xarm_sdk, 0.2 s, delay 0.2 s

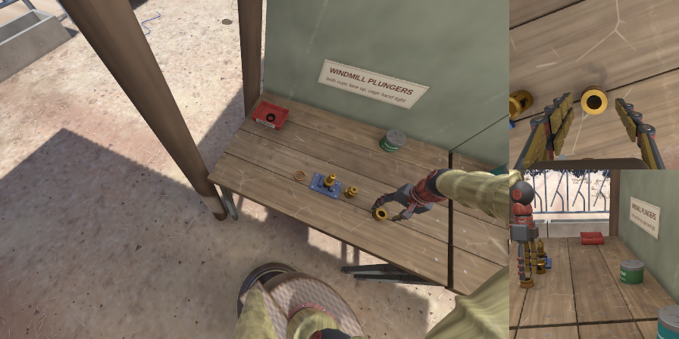R 565 68 940, 0 0 -100, 14 -99 0, 68. Base. Camera 20 242 1715, 30 36 -88, 76 -65 0
arm.set_servo_cartesian([564.7, 67.5, 940.0, 180.0, 0.2, 8.1])
arm.set_gripper_position(439)
base.move(0.0, 0.0, 0.0)

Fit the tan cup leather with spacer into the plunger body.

arm.set_servo_cartesian([563.2, 67.5, 930.4, 180.0, 0.3, 8.1])
